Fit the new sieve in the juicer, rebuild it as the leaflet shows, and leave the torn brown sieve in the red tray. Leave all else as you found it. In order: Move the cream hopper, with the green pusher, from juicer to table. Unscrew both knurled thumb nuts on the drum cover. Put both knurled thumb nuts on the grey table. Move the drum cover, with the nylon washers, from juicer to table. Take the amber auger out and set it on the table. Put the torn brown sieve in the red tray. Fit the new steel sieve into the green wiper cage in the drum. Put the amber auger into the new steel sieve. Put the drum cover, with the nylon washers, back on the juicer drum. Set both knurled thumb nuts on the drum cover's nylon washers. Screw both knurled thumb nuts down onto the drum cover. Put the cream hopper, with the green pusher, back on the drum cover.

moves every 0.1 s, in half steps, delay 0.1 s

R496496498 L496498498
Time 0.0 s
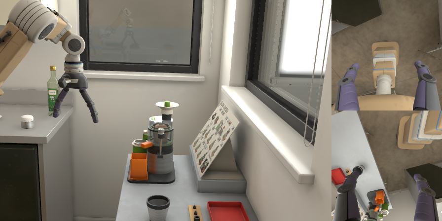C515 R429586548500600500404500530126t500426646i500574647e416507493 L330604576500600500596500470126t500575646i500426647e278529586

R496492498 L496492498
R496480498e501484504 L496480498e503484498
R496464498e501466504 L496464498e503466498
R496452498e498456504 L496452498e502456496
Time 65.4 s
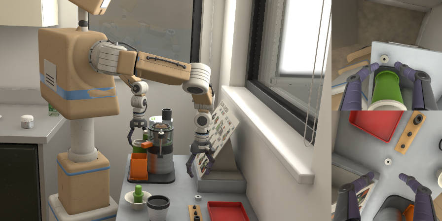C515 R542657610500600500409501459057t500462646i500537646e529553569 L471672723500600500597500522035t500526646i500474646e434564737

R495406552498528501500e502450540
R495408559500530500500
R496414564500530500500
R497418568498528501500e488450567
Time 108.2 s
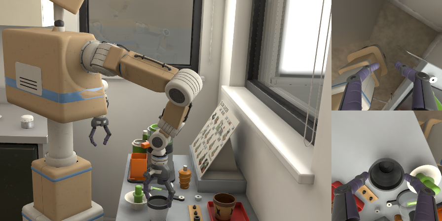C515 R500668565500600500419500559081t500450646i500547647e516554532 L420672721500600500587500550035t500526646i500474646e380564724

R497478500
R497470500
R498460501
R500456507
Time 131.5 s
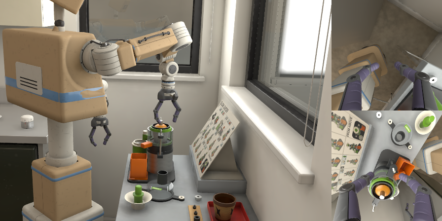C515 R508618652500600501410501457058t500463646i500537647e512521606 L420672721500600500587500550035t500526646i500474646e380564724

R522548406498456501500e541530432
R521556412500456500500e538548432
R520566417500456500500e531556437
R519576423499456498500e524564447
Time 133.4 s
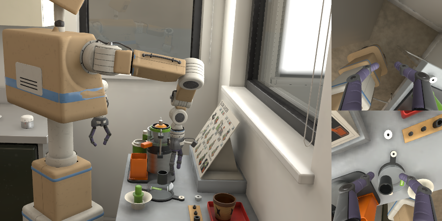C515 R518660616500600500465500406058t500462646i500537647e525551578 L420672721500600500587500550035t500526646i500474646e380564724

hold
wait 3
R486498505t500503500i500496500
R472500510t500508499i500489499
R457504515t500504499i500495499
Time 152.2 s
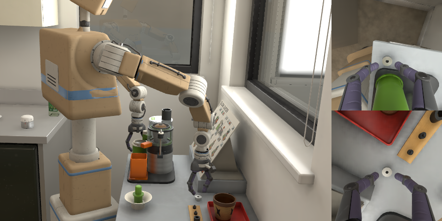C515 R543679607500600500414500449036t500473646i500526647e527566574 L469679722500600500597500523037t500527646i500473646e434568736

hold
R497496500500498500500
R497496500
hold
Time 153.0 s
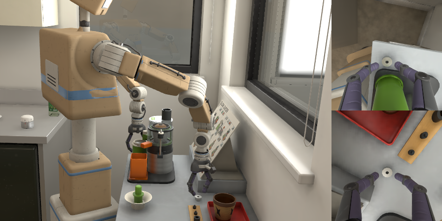C515 R543680607500600500414500449036t500473646i500526647e526567575 L469680722500600500597500523034t500526646i500475646e434569735

R497520500 L499522498t500502501i500497501
R498516497 L499516498
R499510498 L497510500t500501500i500498500
L497504500
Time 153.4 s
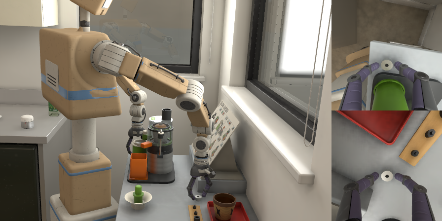C515 R543685607500600500414500449036t500473646i500526647e524571577 L469685721500600499597500523035t500526646i500475647e435572732

hold
hold
Rt500506500i500494500 Lt500494500i500505500
Rt500501500i500497499
Rt500505499i500491498 Lt500494500i500505500
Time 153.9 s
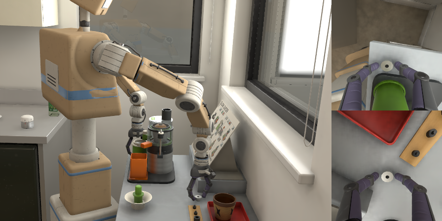C515 R543685607500600500414500449034t500475646i500525647e524571577 L469685721500600500597500523033t500525646i500475647e435573732

Rt500505500i500495500 Lt500494500i500506500
Rt500504500 Lt500498499i500502499
Rt500501500i500498500 Lt500495498i500508497
R496498498t500504498i500491497 Lt500491496i500515494
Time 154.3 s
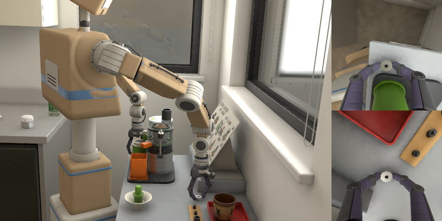C515 R543685607500600500414500449025t500479646i500521647e524571577 L469685721500600500597500523025t500520647i500478647e435573732

Rt500508497i500485494 Lt500489496i500517494
Rt500509496i500485494 Lt500489496
Rt500511497i500485495
R497496500
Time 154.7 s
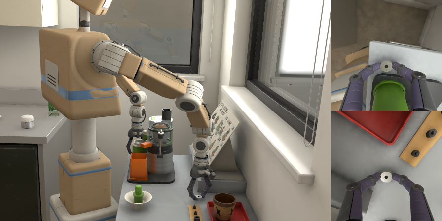C515 R543685607500600500414500449023t500479645i500519646e524571577 L469685721500600500597500523023t500519646i500480646e435573732

hold
hold
R497484500 L497484500
R496468501 L500470500
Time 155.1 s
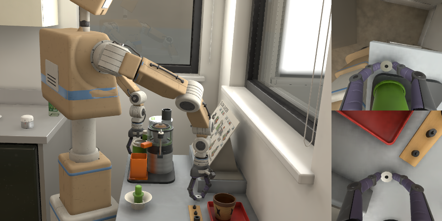C515 R543685607500600500414500449023t500480646i500519646e524571577 L469685721500600500597500523023t500519646i500480646e435573732

R490446500500498500500 L505454504500496500500
R478426501500494500500 L512438506500490500500
R461418508500490500500 L520426508500486500500
R445416516500488500500 L525420507500482500500
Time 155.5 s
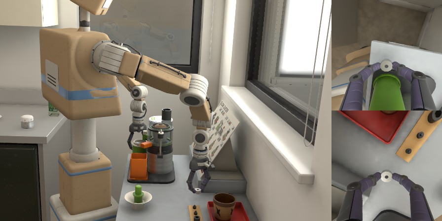C515 R541675607500600500415500447023t500480646i500519646e528563572 L471677722500600500597500526023t500519646i500480646e434567736

R440420525500486500500 L528420505501480502500
R436424535498486501500 L533416501501480502500
R438426544500486503500 L537414496500480500500
R441426551500486503500e502456548 L536414492500478500500
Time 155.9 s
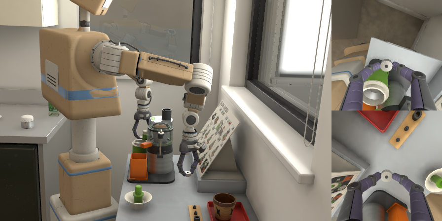C515 R529658612501600500421501439023t500480646i500519646e531553570 L477659724500600500592500539023t500519646i500480646e436557738

R443428555498488501500 L534416486498478501500
R447428557498488501500 L535418480498478501500
R452428561498488501500 L535418473500478500500e530446474
R456430560500490500500 L534420469500478500500e536432468
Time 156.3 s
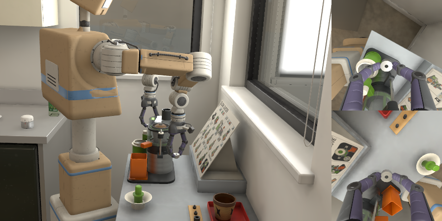C515 R517642624500600500427500431023t500480646i500519646e530544581 L486641721500600500584500554023t500519646i500480646e440548737

R457428564500490500500 L532420463501478502500e536434460
R461428566501490502500e471440567 L532424458501478502500e533440453
R462430568500490503500e466438566 L528432453500478500500e527450454
R465432569500488500500e462448561 L525440456500478500500e526456450
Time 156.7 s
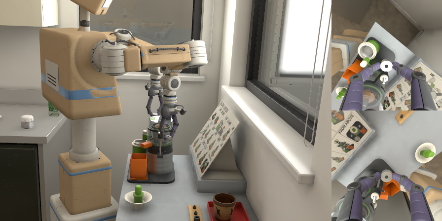C515 R508628638500600500433500426023t500480646i500519646e526533594 L494625713500600500574500568023t500519646i500480646e447534729

R472442561500490500500e462452551 L520454459500480500500e521468456
R478454549500492500500e464458542 L515466462500482500500e517478461
R487474534500494500500e475478527 L509482471500488500500e512488472
R492490520 L504494485500494500500e509496481
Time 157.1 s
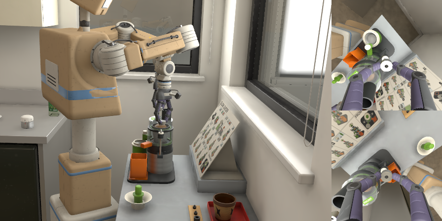C515 R502615652500600500439500421023t500480646i500519646e516522607 L499615704500600500562500579023t500519646i500480646e451525720

L501498492e504502492
Le502502496
hold
hold
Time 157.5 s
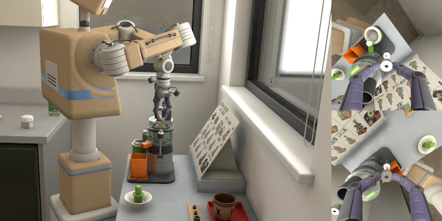C515 R501614654500600500439500420023t500480646i500519646e516522607 L500615703500600500560500580023t500519646i500480646e452525719

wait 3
R498498497
hold
hold
R497498500
hold
hold
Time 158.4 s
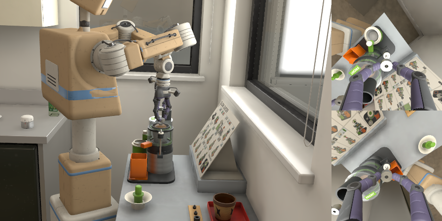C515 R501615654500600500439500421023t500480646i500519646e516522607 L500615703500600500560500580023t500519646i500480646e452525719

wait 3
R498500497 L496500498
R498504497 L497504500
R498508497 L496508501
R499508498 L497508500
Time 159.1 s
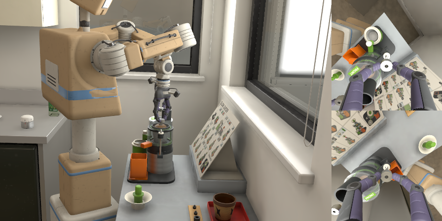C515 R501616654500600500439500421023t500480646i500519646e516522607 L500616703500600500560500580023t500519646i500480646e452525719

R497508500 L497508500
R497508500 L496508498
R498508497 L496508498
R498508497 L497508500
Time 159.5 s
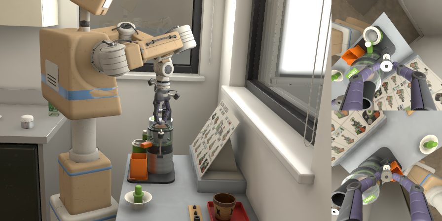C515 R501618654500600500439500421023t500480646i500519646e516524608 L500618703500600500560500580023t500519646i500480646e452527719

R496510498 L497508500
R497510500 L497508500
R499508498 L497508500
R499508498 L496510498
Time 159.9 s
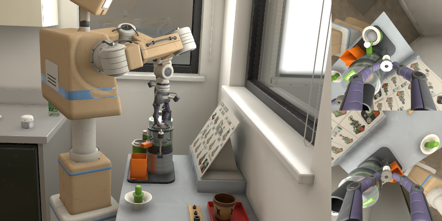C515 R501621654500600500439500421023t500480646i500519646e516526609 L500621703500600500560500580023t500519646i500480646e452528719

R498508497 L496510498
R496508498 L496508498
R496508498 L496506498
R499506498 L497506500
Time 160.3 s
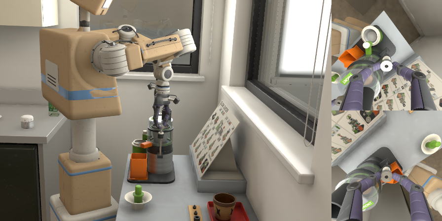C515 R501623654500600500439500421023t500480646i500519646e516528609 L499623703500600500560500580023t500519646i500480646e453531719

R499506498 L497506500
R499508498 L496508498
R499508498 L496508498
R499504498 L497504500
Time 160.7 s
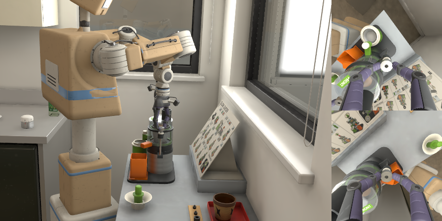C515 R501625654500600500439500421023t500480646i500519646e516529609 L499625703500600500560500580023t500519646i500480646e453532719

R497502500i500484494 L497502500
hold
R499500498
hold
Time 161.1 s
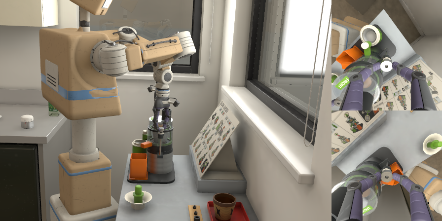C515 R501626654500600500439500421023t500480646i500520646e516530609 L500626703500600500561500580023t500519646i500480646e453533719

hold
R497496500
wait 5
R497498500500548500500 L497498500500550500500
R497500500500598500500 L497498500500598500500
R497498500502620499500e507520495 L496498501500618500500
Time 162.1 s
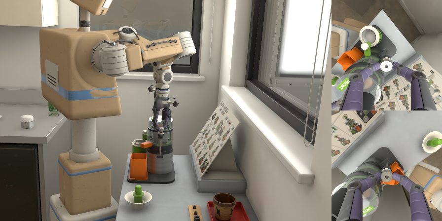C515 R501626654500600500429500429023t500480646i500519646e517530609 L500626703500600500571500571023t500519646i500480646e453532719

R497498500502622499500e502508499 L496498501500622500500
R500500500500620500500e498498501 L496498501500620500500e503490490
R500500500500618500500t500507498i500488496 L496498501500618500500t500491497i500512497e500500500
R500498500500620500500t500502499i500496499e500502500 L496498501500620500500t500497499i500504499e502504499
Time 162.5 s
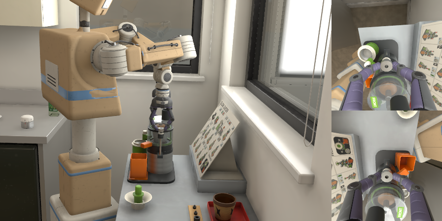C515 R501626653500600500401500510023t500480646i500520646e517532609 L500626703500600500599500490023t500520646i500480646e453528716

R500498500500604500500t500499500i500501500 L496498501500604500500t500501500i500499500e501510502
R500500500500522500500t500496500i500503500e498492501 L497498502500522500500t500503500i500496500
R499500498500432500500t500495500i500504500 L497498500500432500500t500503500i500495500
R498496497500390500500 L496498498500390500500
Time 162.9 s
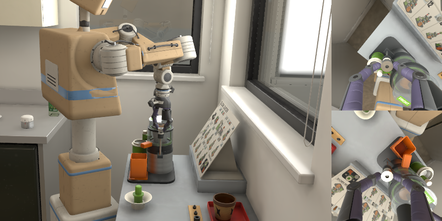C515 R501626654500600500423500564027t500479646i500522647e517532609 L500626703500600500577500436027t500522646i500479646e453529718

R496496498500380500500 L496498498500382500500t500502500i500498500
R496498498500380500500 L496496498500382500500e501520504
R499498498500378500500t500504500i500495500 L498496497500378500500t500494500i500505500
R499496498502382499500 L498498497500382500500t500494500e503514500
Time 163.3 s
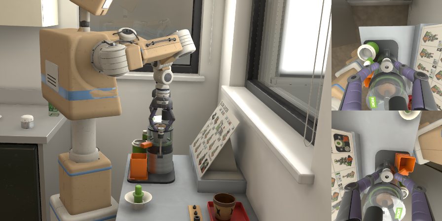C515 R501626654500600500404500473034t500475646i500525647e515526610 L499626703500600500596500527033t500525646i500475647e453535720

R499496498502388499500t500504500i500495500 L497498500500388500500t500494500i500505500
R498498497500430500500t500504500i500500499 L496498498500428500500t500498499i500502499
R499498498500482500500t500504500i500501500 L496498498500480500500t500495498i500508497
R499498498500546500500t500502500i500495499 L496498498500546500500t500491496i500513495
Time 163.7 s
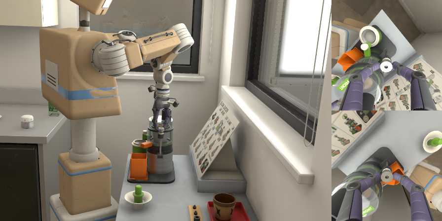C515 R501626654500600500438500421026t500479646i500522647e513523611 L499626703500600500561500579025t500520647i500478647e452537721

R496498498500596500500t500505498i500488497 L499496498502596499500t500494498i500509497e504474488
R496498498500616500500t500508496i500482494 L499496498502618499500t500496499i500506499
R498496497500620500500t500510496i500482494 L496496498500620500500t500495498i500508498
R499496498500618500500t500511496 L496496498500618500500t500493498i500510497
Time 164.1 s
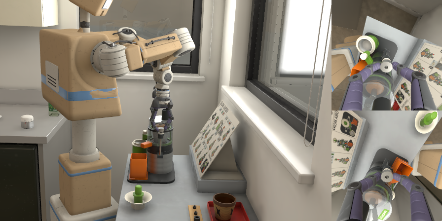C515 R501626654500600500406500467024t500480646i500520646e515528610 L500627703500600500595500533024t500520646i500479646e453533719

R499498498500622500500t500508497i500487496e506524498 L496496498500620500500t500494498i500508498
R499496498500622500500t500502499i500496499 L496496498500622500500t500498499i500502499e505486487
R499496498500602500500t500498500i500501500e500504500 L496498498500602500500t500501500i500498500e504502495
R499498498500520500500t500496500i500503500 L496498498500520500500t500503500i500496500
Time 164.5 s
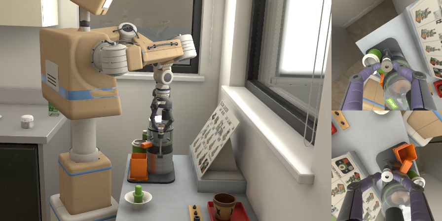C515 R501626654499600500421499561025t500479646i500521647e517532609 L500627703500600500579500439025t500521646i500480646e453528717

R499498498499430498500t500496500i500503500 L496496501500430500500t500503500i500495500
R497496500500390500500 L498498501500390500500i500497500
R497496500500380500500 L497498500500382500500t500502500
R498498497500382500500i500501499 L496498498500382500500t500502500
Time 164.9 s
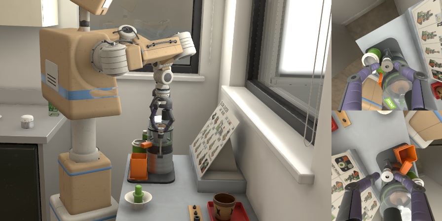C515 R501626654500600500404500528032t500475646i500524647e516530610 L500627703500600500596500472032t500524646i500475646e453532719

R498498497500380500500t500504501i500494500 L496496498500380500500t500494500i500505501e500518500
R497498500500382500500t500504500i500495500 L496498498500382500500t500494500i500509501
R497496500502390499500t500505500i500495500e487476506 L497498500501390502500t500494500i500505500e507510495
R499496498500432500500t500505500i500500499 L497498500501430502500t500498499i500502499
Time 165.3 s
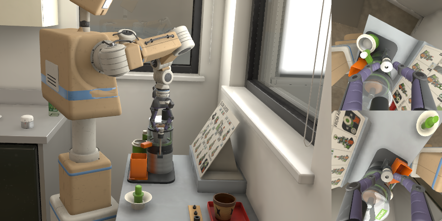C515 R501626654500600500418500442027t500478646i500522647e514525611 L499626703500600500582500558026t500521646i500478647e452536721

R499498496500484500500t500503499i500494498 L500496497502484499500t500494498i500508497
R499498498501546502500t500506497i500488496 L498498497500546500500t500492497i500515495
R498498497500594500500t500510496i500482494 L498496497500594500500t500495498i500511496
R498498497500616500500e511524495 L498496497500616500500t500496498i500509497
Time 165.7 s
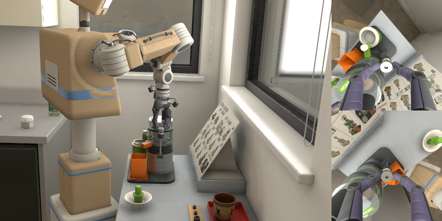C515 R501626654500600500421500438024t500480646i500521646e514525611 L499627703500600500578500562023t500519646i500479647e453534720

R499498498500618500500 L498496497500620500500t500495498i500509497
R499498498500618500500 L498496497499618498500t500493498i500511497
R499496498500620500500t500508498i500487496 L496496498499618498500t500494498i500508497
R499498498500620500500t500503499i500496499 L496496498500620500500t500498499i500503499
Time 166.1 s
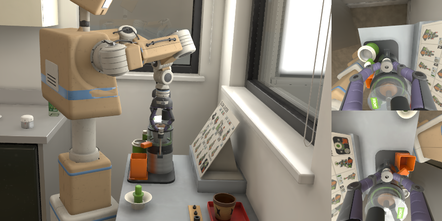C515 R501626654500600500401500510023t500480646i500520646e516529609 L500627703500600500599500489024t500520646i500480647e453531718

R499498498500602500500t500499500i500501500e503518498 L496496498500604500500t500501500i500498500e505496489
R499496498500518500500t500497500i500503500 L496496498500518500500t500503500i500496500
R499498498500432497500t500496500i500504500 L496498501500430500500t500504500i500496500
R497498500500390497500 L497498500500388500500
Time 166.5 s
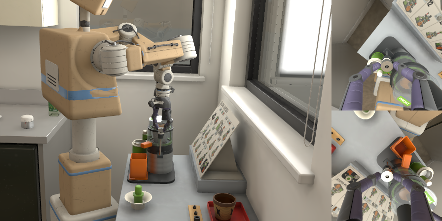C515 R501626654499600500423500564027t500479646i500523647e517532609 L500627703500600500577500436028t500523646i500478647e453529717

R496498498500382500500t500498500 L497498500500382500500i500498500
R498496497500380500500t500499500e487472509 L497496500500380500500
R499496498500378500500t500505500i500495500 L496498498500380500500t500495500i500505500
R499496498500382500500t500505500 L496498498501382502500e505514497
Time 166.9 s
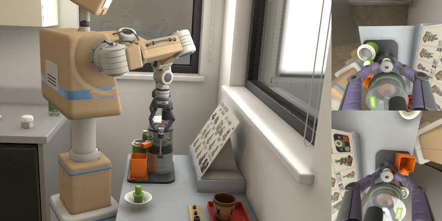C515 R501626654500600500401500483033t500475646i500525647e515527610 L500626703500600499599500517034t500526646i500475647e453534720

R496498498500388500500t500505500i500495500 L496498498501388502500t500495500i500505500e505504494
R498498497500430500500t500501500i500499500 L499496498500430500500t500495500i500502500
R498498497500482500500t500504499i500493498 L499496498500482500500t500498499i500506498
R499498498500546500500t500509497i500488496 L497498500500546500500t500494498i500512496
